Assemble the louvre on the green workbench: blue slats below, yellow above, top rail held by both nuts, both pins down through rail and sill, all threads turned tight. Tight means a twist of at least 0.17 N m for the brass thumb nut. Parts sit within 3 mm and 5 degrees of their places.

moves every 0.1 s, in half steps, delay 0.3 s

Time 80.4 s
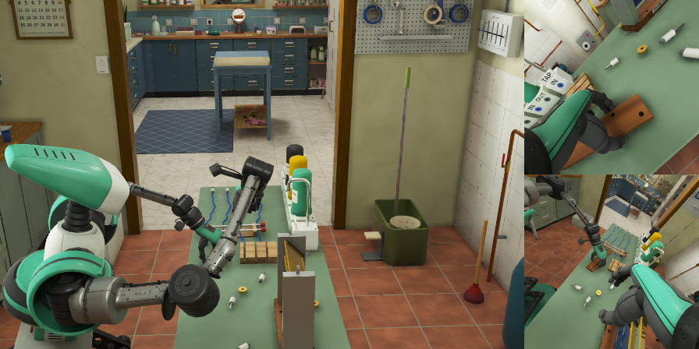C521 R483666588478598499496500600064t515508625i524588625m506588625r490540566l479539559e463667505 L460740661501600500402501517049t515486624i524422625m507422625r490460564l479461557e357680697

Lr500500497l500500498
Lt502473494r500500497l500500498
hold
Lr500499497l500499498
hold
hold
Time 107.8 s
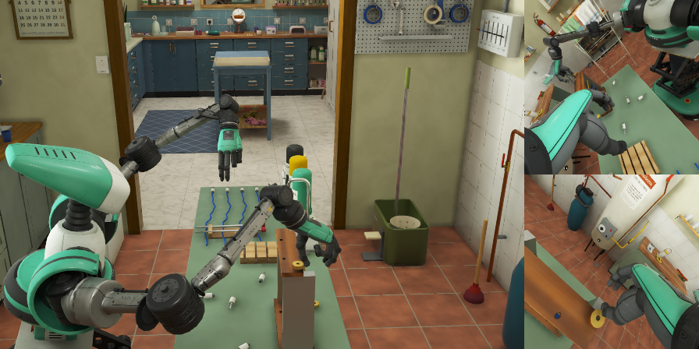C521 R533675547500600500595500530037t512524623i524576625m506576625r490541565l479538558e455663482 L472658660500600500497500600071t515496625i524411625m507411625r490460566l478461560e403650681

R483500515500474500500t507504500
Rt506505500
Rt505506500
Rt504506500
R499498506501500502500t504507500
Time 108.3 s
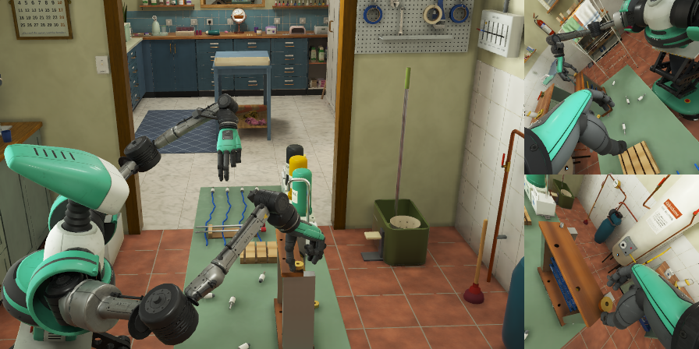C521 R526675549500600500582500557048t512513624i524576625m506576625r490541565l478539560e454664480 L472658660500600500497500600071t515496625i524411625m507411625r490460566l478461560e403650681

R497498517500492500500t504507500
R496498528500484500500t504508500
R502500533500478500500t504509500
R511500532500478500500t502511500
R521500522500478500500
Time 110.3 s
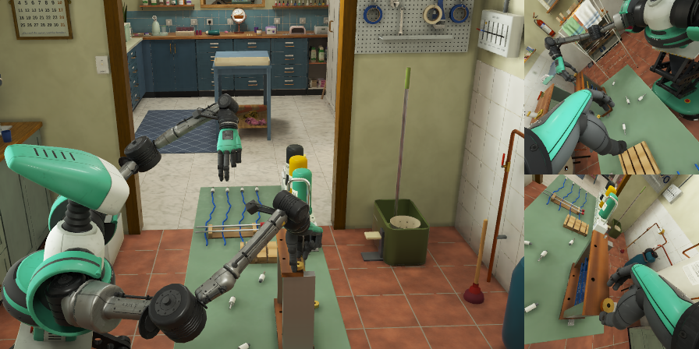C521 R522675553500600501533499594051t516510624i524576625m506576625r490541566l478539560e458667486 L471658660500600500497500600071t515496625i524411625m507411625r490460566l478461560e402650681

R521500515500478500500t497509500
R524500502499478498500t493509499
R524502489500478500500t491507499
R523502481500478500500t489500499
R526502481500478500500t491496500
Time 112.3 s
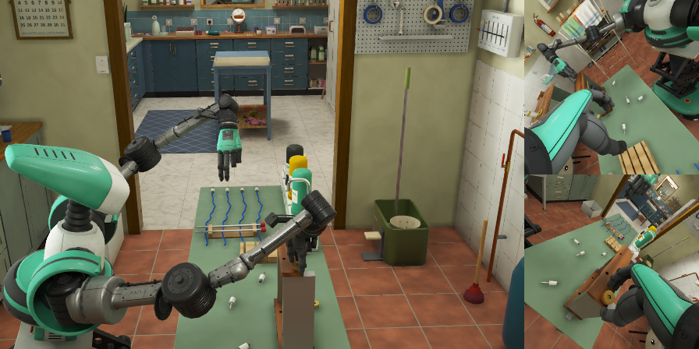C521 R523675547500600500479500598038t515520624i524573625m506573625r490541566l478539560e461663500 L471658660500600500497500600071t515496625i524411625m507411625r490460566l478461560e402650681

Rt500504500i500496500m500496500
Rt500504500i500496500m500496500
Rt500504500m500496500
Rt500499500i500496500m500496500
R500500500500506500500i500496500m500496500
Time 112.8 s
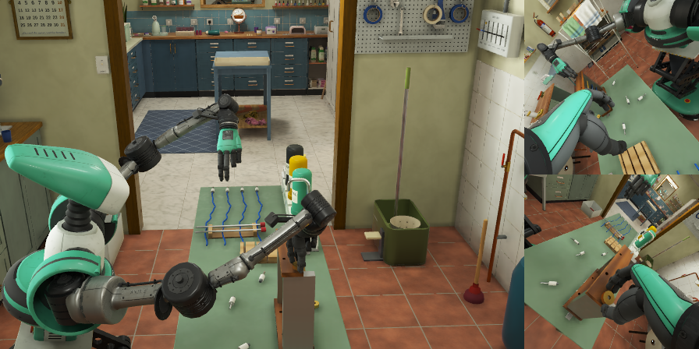C521 R523675548500600500479500598028t515525624i524567625m506567625r490541566l478539560e461663500 L471658660500600500497500600071t515496625i524411625m507411625r490460566l478461560e402650681

R500500500500538500500m500498500
R499500498500574500500t500506499i500501500e480522415
R498500497500596500500t501514497i500499499m500497498r500500498l501500498
R499500498502602499500t501518495i499494498m500494497r500500497
R498500501502604499500t502516496i499492498m500492497l501500497e465500436
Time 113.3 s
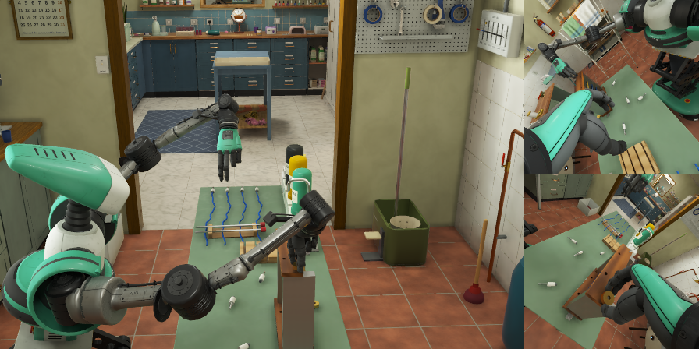C521 R523675548500600500496500600024t515524624i524563625m506563625r490541566l478539560e459666491 L472658661500600500497500600071t515496625i524411625m507411625r490460566l478461560e403650681

R497500502502604499500i498491498r500500497
R498498501503604500500r500500497l501500497
R498500501501602502500m500491496
R498500501500602500500t504515496r500500497l500500498e505470516
R498500501500604500500i499492497l500500498
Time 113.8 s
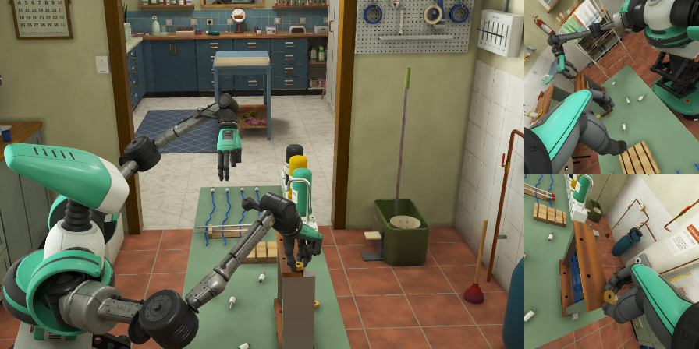C521 R523675548500600500575500566020t514528624i524563625m506564625r490541562l479539557e452666477 L471658660500600500497500600071t515496625i524411625m507411625r490460566l478461560e402649681

R498498501500606500500
R498498501498600501500m499492497r500501498l500501498
R498498501498568501500
R498498501498530501500
R498498501r499501499l500501499
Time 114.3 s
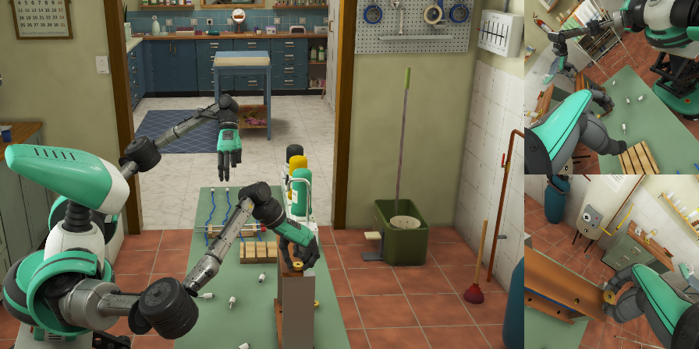C521 R523675547500600501598500482020t515528624i524563625m507563625r490540559l479539553e455659486 L471658660500600500497500600071t515496625i524411625m507411625r490460566l478461560e403650681

hold
hold
Rt502515496r500501499l500501499
hold
hold
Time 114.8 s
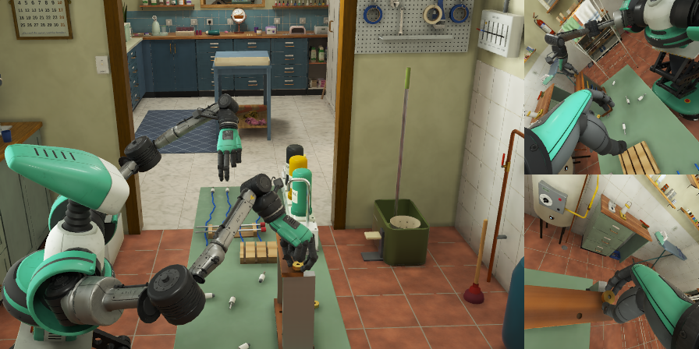C521 R523675547500600500592501461020t515528624i524563625m506563625r490543556l478542551e457658489 L472658660500600500497500600071t515496625i524411625m507411625r490460566l478461560e402650681

R498498504
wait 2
Rt502512497i499493498m500493497
R498498501500502500500t501504499i500497499m500497499
Rt500499500i500501500m500501500
R500498503500500500500t500499500i500501500m500501500
R500498503500498500500t500498500i500502500m500502500
R498496501t500498500i500502500m500502500e496492498
R498480501t500495500i500505500m500506500r500500501l500500501
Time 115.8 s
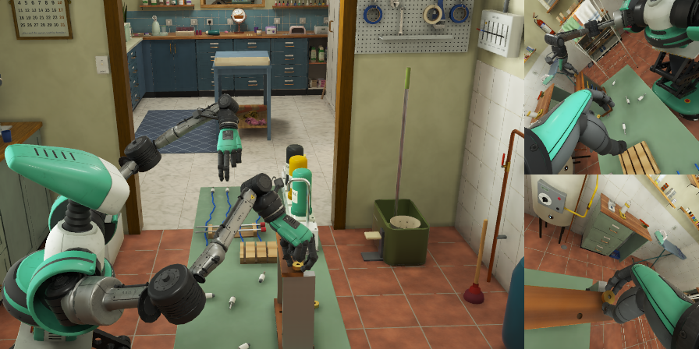C521 R523675548500600500592501460023t514527624i524565625m506565625r490543556l478542551e457658489 L471658660500600500497500600071t515496625i524411625m507411625r490460566l478461560e402650681

R500460500t500491500i500510500m500511499r500500503l501498503
R500438500m500510500r500499503l501498506
R499424498t501495500m501505500r500498507l500499503
R499428498r500499504l501498503
R499444498r500500504l501499503
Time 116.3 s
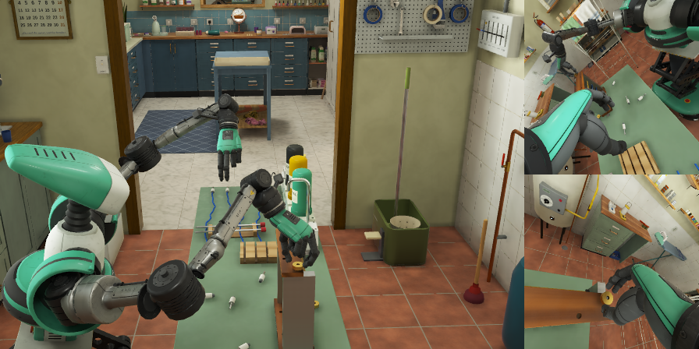C521 R523670548499600500592501461037t514521624i524572625m506574625r490542558l478541553e456654491 L471658661500600500497500600071t515496625i524411625m507411625r490460566l478461560e402650681

R500470500r500500502
R500488500r500499503l500500502
Rr500500502l500500502
Rr500500502
Rr500500501
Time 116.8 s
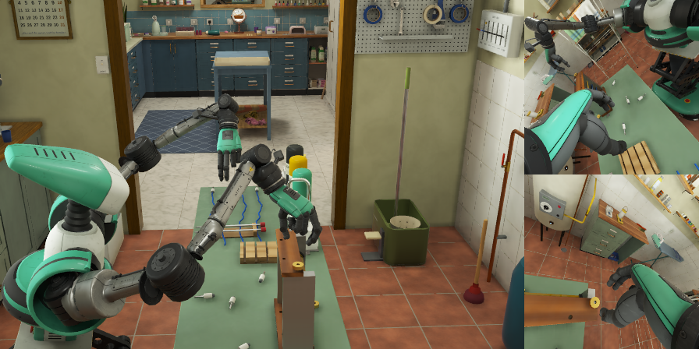C521 R523657548499600500592501461044t515517624i524576625m507576625r490540565l479539559e456649496 L471658661500600500497500600071t515496625i524411625m507411625r490460566l478461560e402650681

hold
hold
R499500498
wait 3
B500500496
B500501486
B500502470
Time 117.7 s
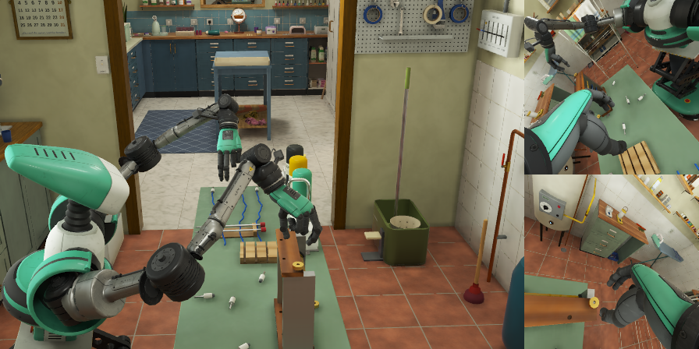C521 R523657548500600500592501461044t515517624i524576625m507576625r490540566l479539560e456649495 L471658660500600500497500600071t515496625i524411625m507411625r490460566l478461560e402650681

R500500497 B500503454
B501504441
B501504432
B501504426
B500504424
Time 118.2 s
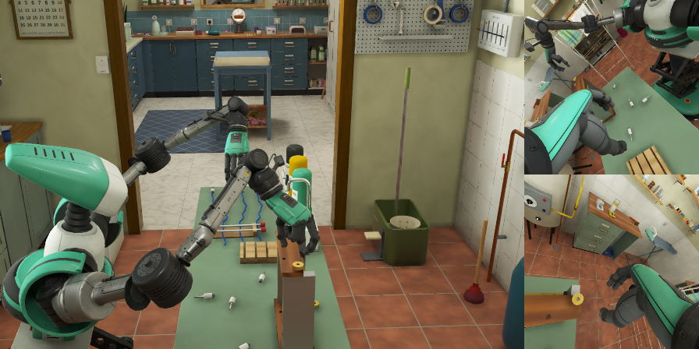C521 R518657526500600500586500448044t515517624i524576625m507576625r490540566l479539560e446649486 L484658645501600500511500599071t515496625i524411625m507411625r490460566l478461560e416650677

B500505427
B500504434
B501504444
B501503457
B500502472
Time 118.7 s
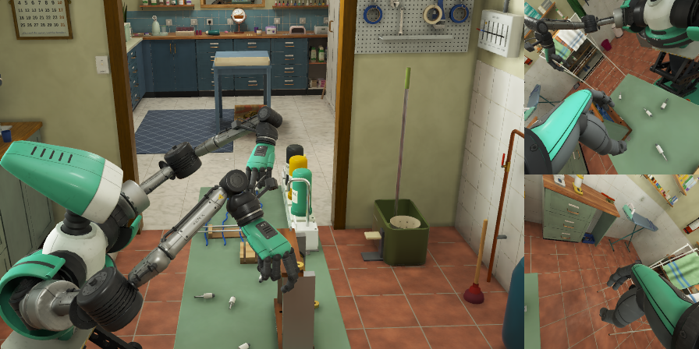C521 R505657493500600501572501430044t515517624i524576625m507576625r490540566l479539560e423649470 L498658617500600500534500594071t515496625i524411625m507411625r490460566l478461560e442650662

hold
hold
hold
hold
hold
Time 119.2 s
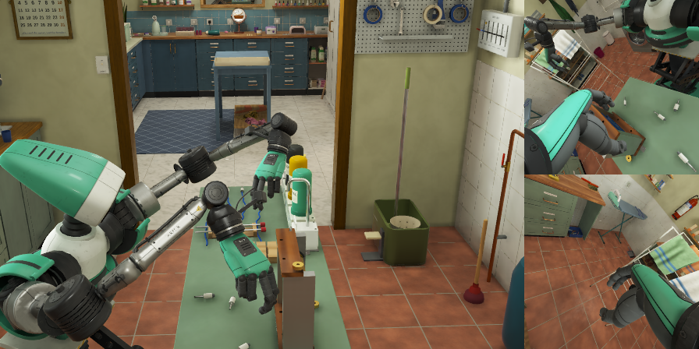C521 R498657482500600501565501424044t515517624i524576625m507576625r490540566l479539560e414649466 L502658606500600500542500591071t515496625i524411625m507411625r490460566l478461560e450650656

hold
hold
hold
L510504510500494500500t500497500i500504500m499503500
L524512522500486500500t500492500i500510500m499509500
L540520538500474500500t500489500i500512500m500512500
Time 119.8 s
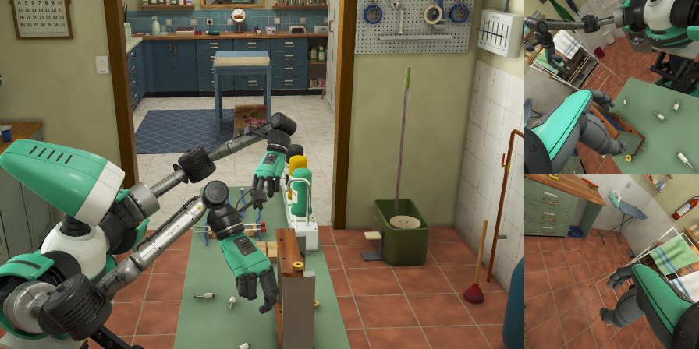C521 R498657482500600500565501424044t515517624i524576625m507576625r490540566l479539560e414649466 L502658606500600500542500591071t515496625i524411625m507411625r490460566l478461560e450650656

L551526549500468500500t500489500i500506500m500506500
L559530556500464500500t500497500i500504500m500505500
L561532559500462500500t500497500
L563530558500460497500t500499500i499502500
L563530558500460497500t500490499i499506500m500505499r500499498l501500498
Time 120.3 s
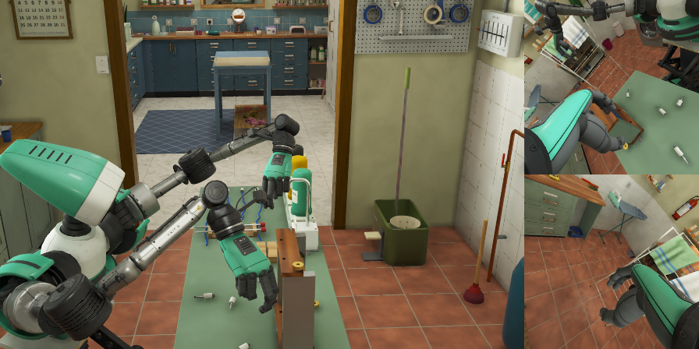C521 R498657482500600500565501424044t515517624i524576625m507576625r490540566l479539560e414649466 L511662615500600500524500597049t515485625i524422625m506421625r490460566l478461560e450652657

L563534555502462499500t500499500i500501500m500501500r500500501l501500500e509504486
L561542549500464500500r500500501e513506483
L560560531500468497500l500500501e512516493
L555578507500474497500t500501500m500499500
L542590479502484499500
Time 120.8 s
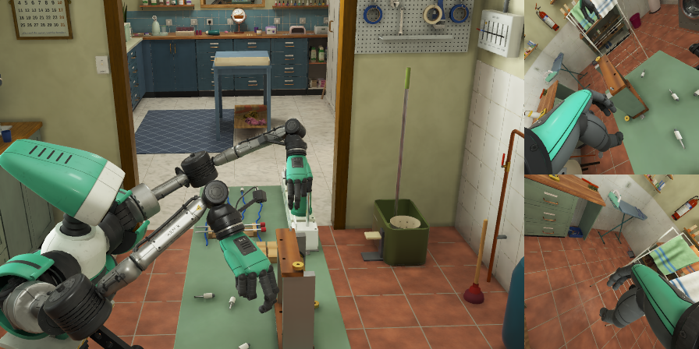C521 R498657482500600500565500424044t515517624i524576625m507576625r490540566l479539560e414650466 L529672630500600500487500599042t515481624i524425625m506425625r490460566l479461559e453654655

L527594455
L517594443499502498500
L512592439499506498500
L509592438499506498500e509528496
L511592437499506498500
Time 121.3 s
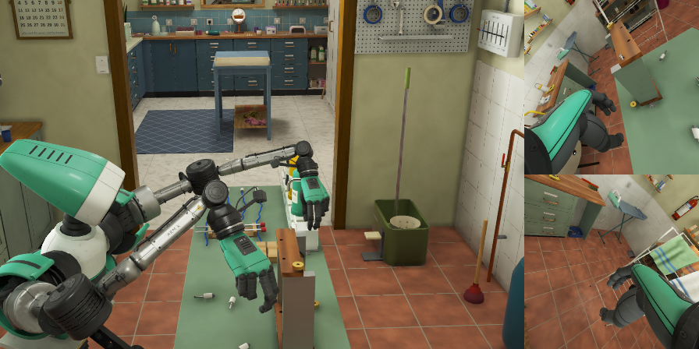C521 R498657482500600500565501424044t515517624i524576625m507576625r490540566l479539560e414649466 L538692626500600500475500597044t515482625i524424625m506424625r490460566l479461560e455663656

L511592440500504500500
L509590438500506500500
L505586439500508500500
L500578443499510498500
L496562454499512498500
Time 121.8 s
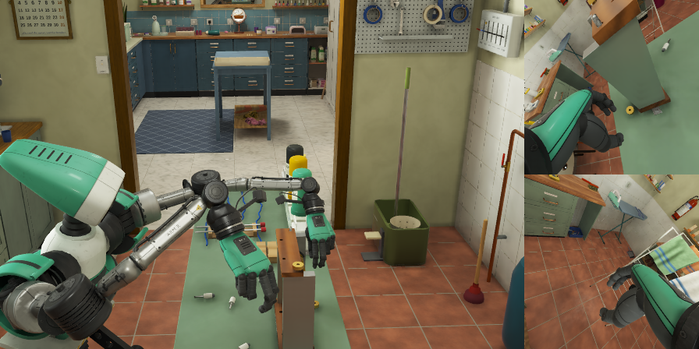C521 R498657482500600500565500424044t515517624i524576625m507576625r490540566l479539560e414649466 L541716611500600500479500598044t515482625i524424625m506424625r490460566l479461560e459672651

L492544466499510498500
L493522480
hold
hold
hold
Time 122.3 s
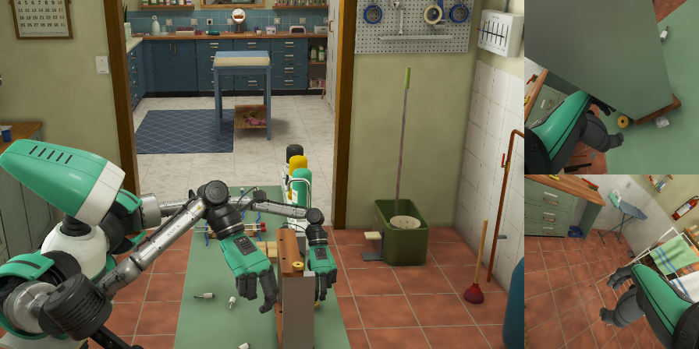C521 R498657482500600500565501424044t515517624i524576625m507576625r490540566l479539560e414649466 L541733598501600499488501599044t515482625i524424625m506424625r490460566l479461560e461679646

L497512500
L496526501e500504503
L496534501
L498530501502502499500
L498520501
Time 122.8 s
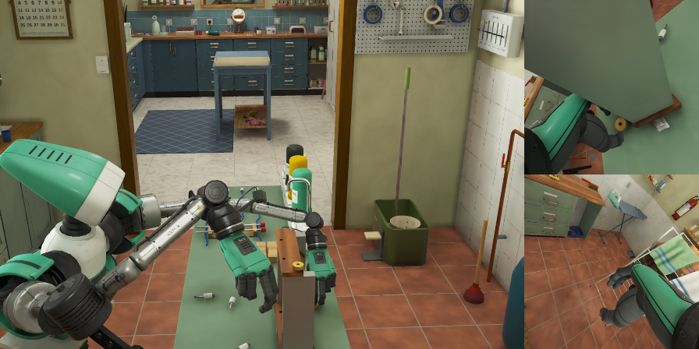C521 R498657482500600500565501424044t515517624i524576625m507576625r490540566l479539560e414649466 L540736598501600499488501599044t515482625i524424625m506424625r490460566l479461560e461679647

L498508501500500500500
hold
hold
L499498498500502500500t500494500i500505500m500505500
hold
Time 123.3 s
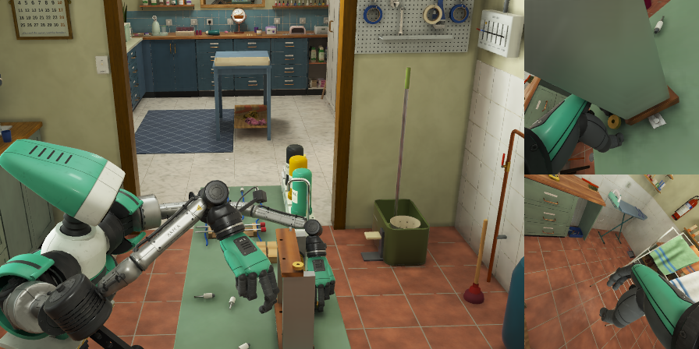C521 R498657482500600500565501424044t515517624i524576625m507576625r490540566l479539560e414649466 L540740598501600499488501599044t515482625i524424625m506424625r490460566l479461560e461681647

Lm500505500
L500498500500498500500t500496500i500505500m500505500
Lt500496500m500505500
Lt500496500i500505500m500505500
Lt500495500i500505500m500505500
Lt499495500i500505500m500505500
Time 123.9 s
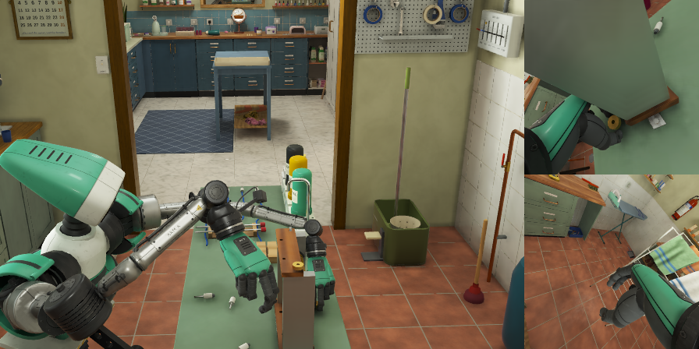C521 R498657482500600500565501424044t515517624i524576625m507576625r490540566l479539560e414649466 L540740598501600499488501599030t515476625i524431625m506431625r490460566l479461560e461681646

Lt499500500i500505500m500502500
L500496500t500494498i499502499m500502499r500500499
L501480502t501486496i499504498m500505497r500500497l500500497
L505458506t502480494i498506498m500507497l501500497
L507434527500496500500t502482495r500500497
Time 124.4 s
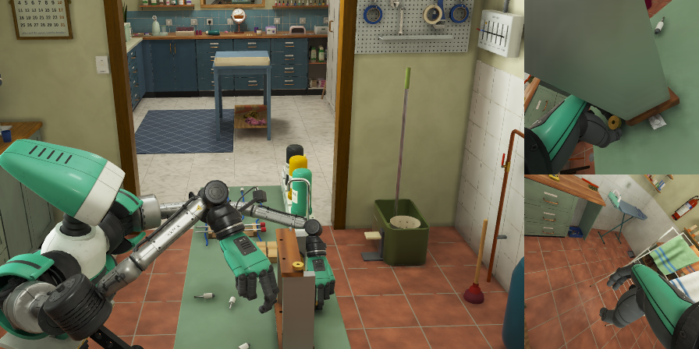C521 R498657482500600500565501424044t515517624i524576625m507576625r490540566l479539560e414649466 L540740598501600499488501599023t515474625i524436626m506435626r490460566l479461560e461681647

L511418549500492500500i499509498m500508497r500500497l501499497
L513410565500490500500
L511408566500488500500t501485495r500500497e496462511
L507404560500482500500r500500497l500500498e487454519
L498398548500474500500
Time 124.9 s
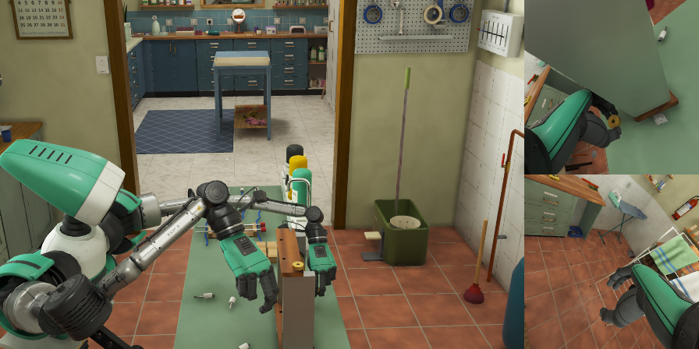C521 R498657482500600500565501424044t515517624i524576625m507576625r490540566l479539560e414649466 L542725605501600499485501599020t516470624i524435626m506435625r490460562l479460556e460675649

L488398531501466502500r500499497l500500498
L480400517501462502500
L479404508500460500500
L479406505500460500500r500499499l500499499e463458534
L478408504500460500500e463456527
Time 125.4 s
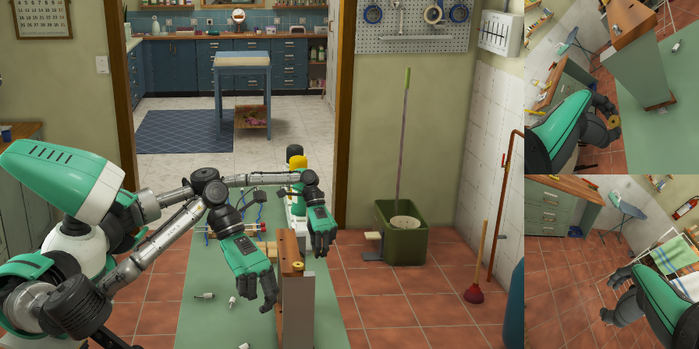C521 R498657482500600500565501424044t515517624i524576625m507576625r490540566l479539560e414649466 L542701617501600500464501593020t516471624i524435625m507436625r490460558l479460553e454664657

L475406503500460500500
L476408505500460500500r499499499l500499499
L477410502500460500500
L478428497500460500500
L480448490500460500500
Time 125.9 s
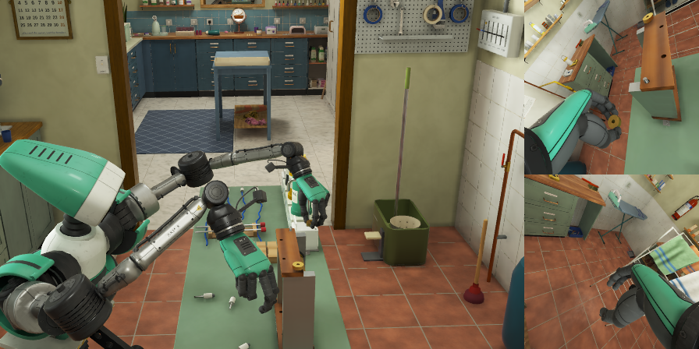C521 R498657482500600500565501424044t515517624i524576625m507576625r490540566l479539560e415650466 L536677619501600500434501575020t516471624i524435625m507436625r490459557l478459552e446654664

L481472481500460500500
L483488473500460500500e485480503
L483498470501460502500e487480499
L482500469500460500500e491476494
L482502469500460500500
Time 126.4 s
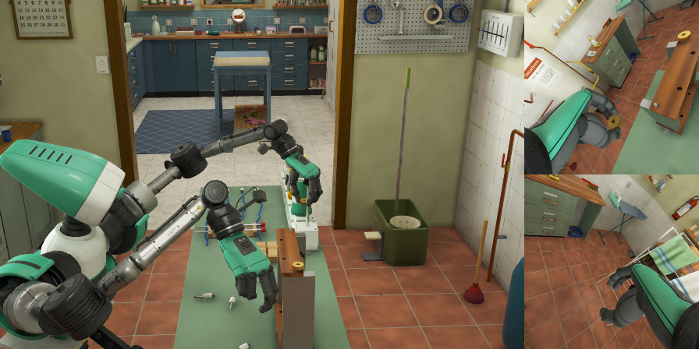C521 R498657482500600500565501424044t515517624i524576625m507576625r490540566l479539560e415650466 L530663615501600500410501544020t516471624i524435625m507436625r490458556l478458551e441648666

L483502467500460500500
L483500467500460500500
L482500469500460500500
L482500469500460500500
L482502469500460500500e513486471
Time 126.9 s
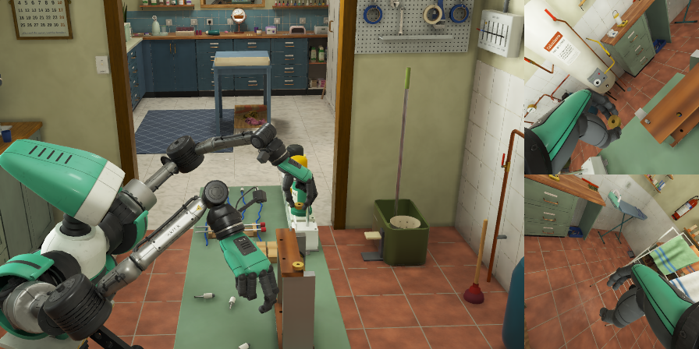C521 R498657482500600500565501424044t515517624i524576625m507576625r490540566l479539560e414649466 L527664608501600500401501514020t516471624i524435625m507436625r490458556l478458551e440643663

L483500470500460500500e515488469
L484504472498460501500e513486468
L489512478498464501500e510484470
L493524488501468502500
L496528495501476502500
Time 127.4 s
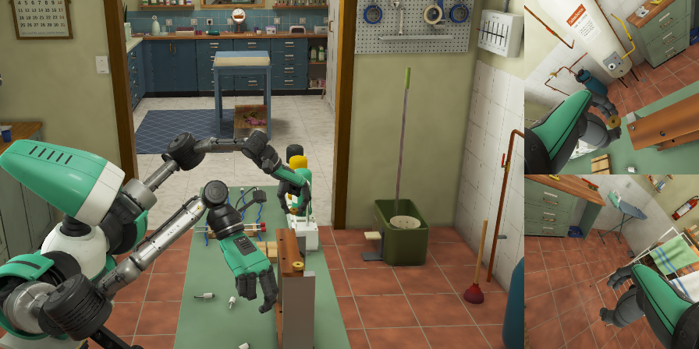C521 R498657482500600500565501424044t515517624i524576625m507576625r490540566l479539560e414649466 L522664601501600500402501479020t516471624i524435625m507436625r490458556l478458551e443639656

L499526498500482500500
L498516501500490500500
L498504501500496500500
hold
hold
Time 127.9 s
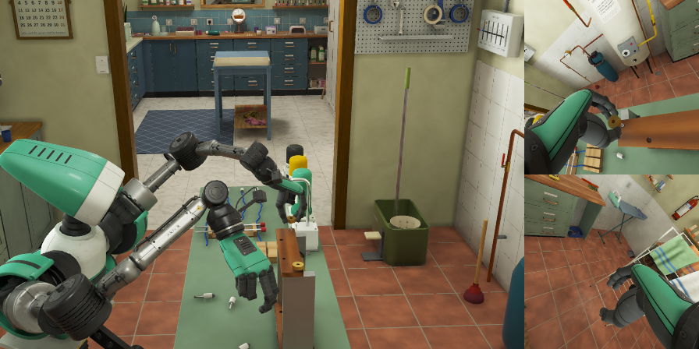C521 R498657482500600500565501424044t515517624i524576625m507576625r490540566l479539560e414649466 L521670598500600500410500457020t516471624i524435625m507436625r490458556l478458551e444638653

hold
L500500500
hold
L500502500
hold
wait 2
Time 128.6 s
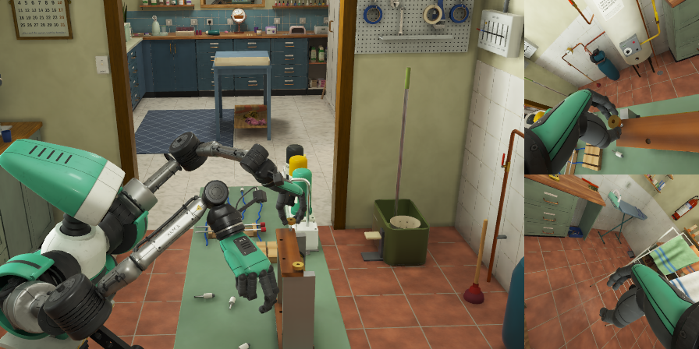C521 R498657482500600500565501424044t515517624i524576625m507576625r490540566l479539560e414649466 L521670598500600500410500456020t516471624i524435625m507436625r490458556l478458551e445638653

L497506500502500499500
L496512498
L496516498
L498514501
L498512501
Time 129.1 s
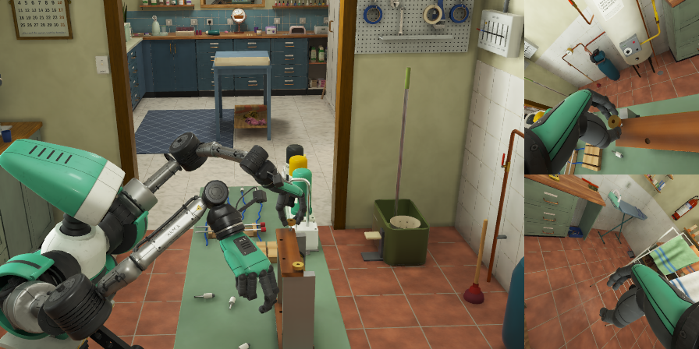C521 R498657482500600500565501424044t515517624i524576625m507576625r490540566l479539560e414649466 L521672598501600501410501456020t516471624i524435625m507436625r490458556l478458551e445638653

L498510501
hold
hold
Lt500485496i498510497r500499500
hold
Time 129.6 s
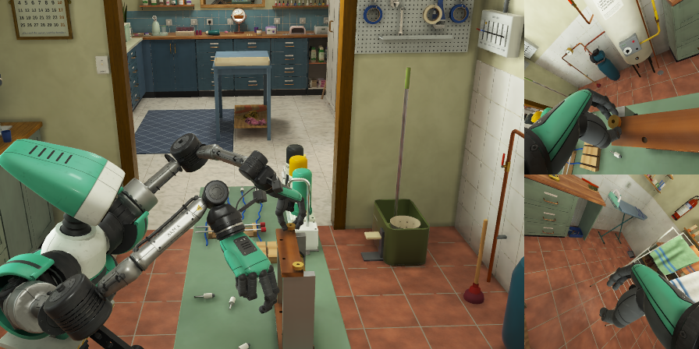C521 R498657482500600500565501424044t515517624i524576625m507576625r490540566l479539560e414649466 L521674598501600501410501456020t516470624i525435626m507436625r490458556l478458551e445639654

L498504501500506500500
L498504501501540502500
L498504501501576502500e480528554
L498504501501598502500
L498506501500604503500
L500506500500606503500
L500506500500606503500e501540524
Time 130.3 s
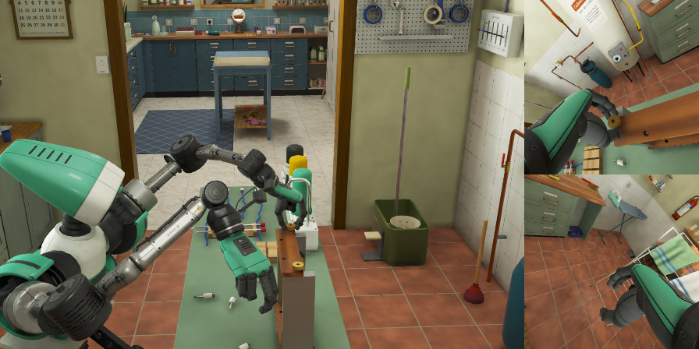C521 R498657482500600500565501424044t515517624i524576625m507576625r490540566l479539560e414650466 L521674598501600501401501489020t516471624i524436625m507436625r490457556l478458551e442644662

L498506501501606502500
L500506500501606502500
L500506500500606503500
L500506500500604503500e542510452
L500506500500604503500
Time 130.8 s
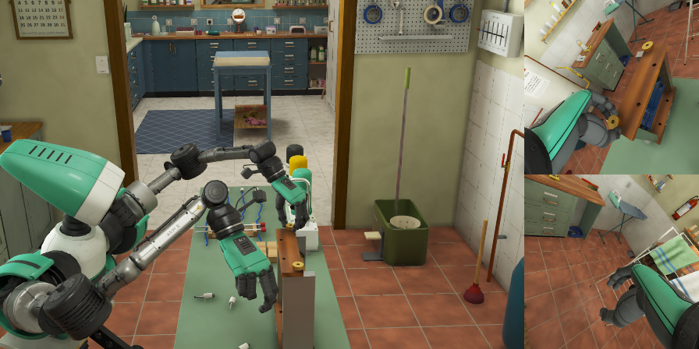C521 R498657482500600500565501424044t515517624i524576625m507576625r490540566l479539560e414650466 L521674598501600502430500572020t515471624i524436625m506436625r490457556l478458551e444653666

L499504498498598501500
L499506498498566501500
hold
L497504500
L497504500501502502500
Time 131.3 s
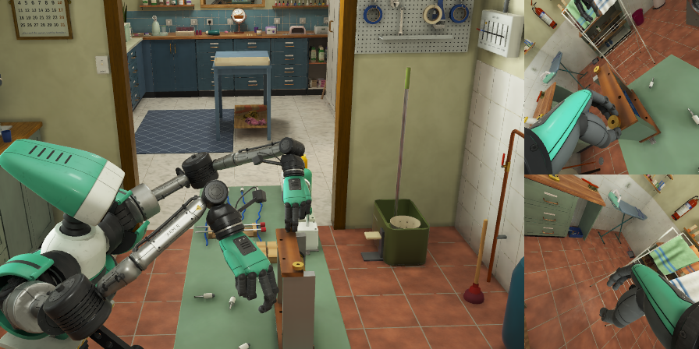C521 R498657482500600500565500424044t515517624i524576625m507576625r490540566l479539560e414649466 L521675598502600500509500600020t515472624i524437625m506437624r490457556l478458551e455655651

hold
Lt503483495i499507497m499506498
Lt502487497i499505498m500504499
L499504498t501496499i500502499m500502499
L499502496500500500500t500501500i500500501m501500500
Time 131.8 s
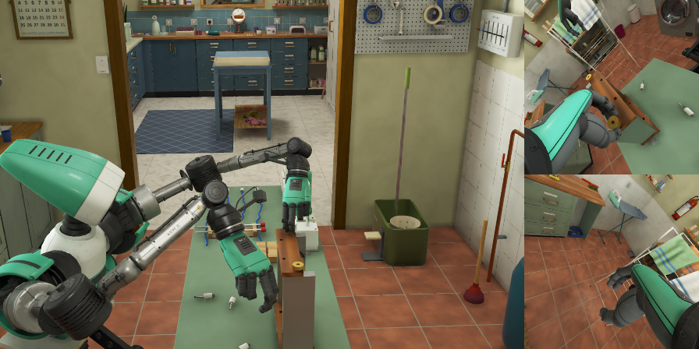C521 R498657482500600500565501424044t515517624i524576625m507576625r490540566l479539560e414649466 L521675598501600500515499599020t515472624i524437625m506437624r490457556l478458551e456655650

L497500490t500501500i500499501m500499500
L498498484500498500500t500501500i500498500m500497500
L509496476498484501500t500500499i500497500m500496500
L522494469497470500500t500501499i500493500m500494500r500501501l500501501
L525496467497462500500t500503499i500489500m500490501r500502504e496490501
L521498467499460498500r500501504l501502505e495488506
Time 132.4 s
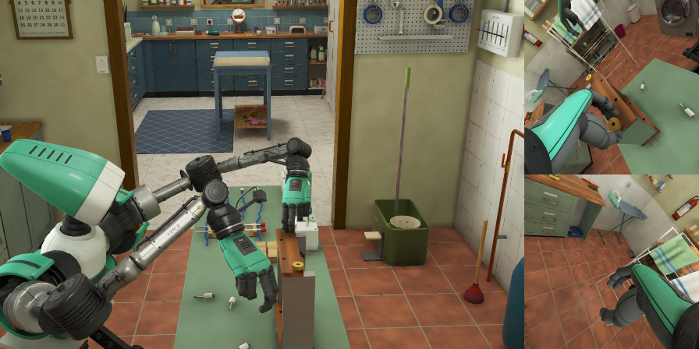C521 R498657483500600500565500424044t515517624i524576625m507576625r490540566l479539560e414649466 L521674596501600501513499599029t515479625i524436625m506435624r490457556l478458551e456655649

L509498468500460500500t502497499i500494500r500501507l501501503e491492514
L500496473500458500500t503495499m500498500l501501506e487494522
L489496481499458498500t506493500m500499500r500501505e478488534
L483498490499458498500t508495500r500500502l500501504
L477498499500458500500t512496501r500500502l500500502
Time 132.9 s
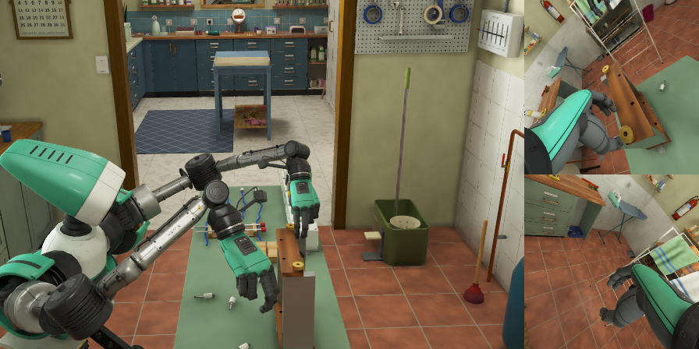C521 R498657482500600500565501424044t515517624i524576625m507576625r490540566l479539560e414649466 L526674589500600500481500598048t509487624i524424625m506425625r490459562l478460555e454653651

L477498509500458500500t514503502l500500501
L485498523499458498500t508506502
L494500532497458500500t504507501
L506500535498458501500t498505500
L513500531500462500500t495504500
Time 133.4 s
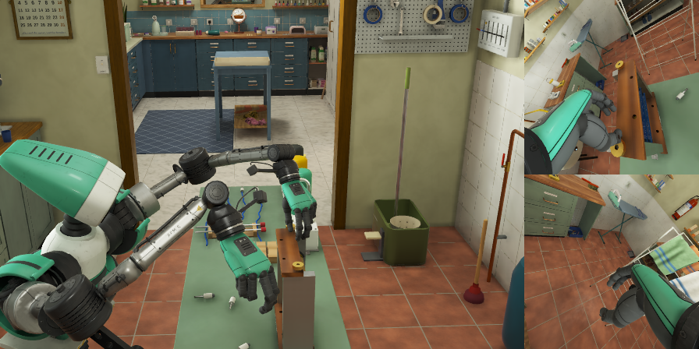C521 R498657482500600501565501424044t515517624i524576625m507576625r490540566l479539560e414649466 L522674588501600500448500585039t519478624i524424625m506424625r490460566l478461559e448651660

L510500520502476499500t493503500e490492507
L504500509500490500500t492500500e494492502
Lt493498500
Lt494497500
Lt495496500
